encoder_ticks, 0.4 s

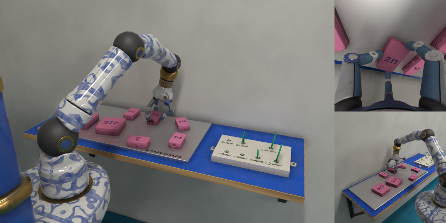R joints 28 44 23 77 0 66 -105, 591 -62 32, -3 28 -96, -8 96 28, 69, tips 0 -26 142, 47 19 146, -47 19 146. Torso joints 423. Base. Camera -530 -577 584, 85 35 -40, 38 -92 0
2365,2549,2311,2920,2044,2802,853,69,0,-26,142,47,19,146,-47,19,146,423,0,0,2048

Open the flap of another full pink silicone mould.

2363,2549,2310,2920,2042,2801,855,62,0,-37,145,38,22,146,-38,22,146,424,0,0,2048
